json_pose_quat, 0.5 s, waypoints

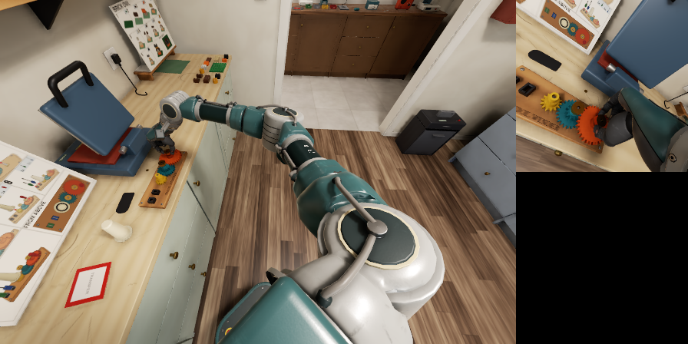R 697 -110 66, 0 0 -100, 75 66 0, 8, tips 14 31 123, 16 63 125, 7 43 71, -10 40 63, -21 39 57. Base. Camera 111 -53 572, 45 -40 -80, -66 -75 0
{"arm": {"position": [0.697, -0.110, 0.066], "rotation": [0.002, 0.410, 0.912, 0.001], "gripper": 0.008, "thumb": [0.014, 0.031, 0.123], "index": [0.016, 0.063, 0.125], "middle": [0.007, 0.043, 0.071], "ring": [-0.010, 0.040, 0.063], "little": [-0.021, 0.039, 0.057]}, "base": [0.000, 0.000, 0.000]}

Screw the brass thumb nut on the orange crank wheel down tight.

{"arm": {"position": [0.696, -0.110, 0.067], "rotation": [-0.001, 0.757, 0.653, 0.002], "gripper": 0.000, "thumb": [0.017, 0.046, 0.119], "index": [0.018, 0.045, 0.119], "middle": [0.007, 0.043, 0.065], "ring": [-0.010, 0.041, 0.057], "little": [-0.021, 0.041, 0.053]}}
